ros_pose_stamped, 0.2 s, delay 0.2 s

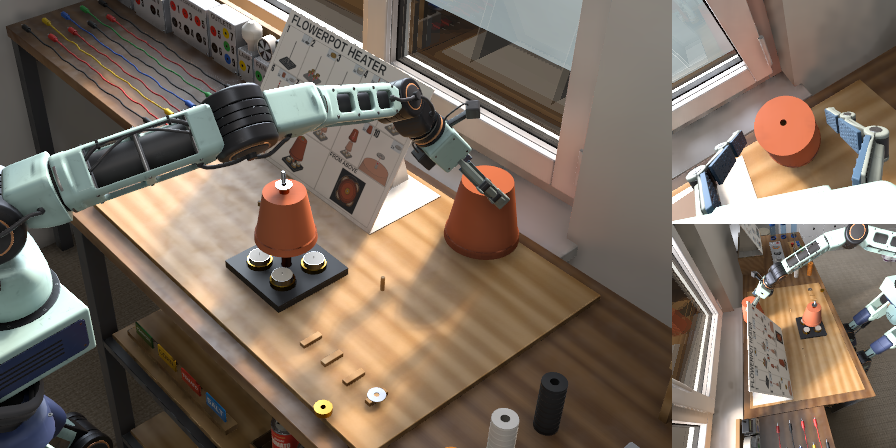R 854 -217 144, 61 -25 -75, -38 -93 0, 129. Base. Camera -378 -1082 1217, 55 56 -62, 71 -70 0
pose: {position: {x: 0.8544, y: -0.2168, z: 0.1440}, orientation: {x: 0.919, y: -0.179, z: 0.345, w: 0.068}}
gripper: {position: 0.1285}
base: {forward: 0.0000, left: 0.0000, turn_left: 0.000}

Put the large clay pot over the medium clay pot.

pose: {position: {x: 0.8545, y: -0.2160, z: 0.1278}, orientation: {x: 0.919, y: -0.179, z: 0.345, w: 0.067}}
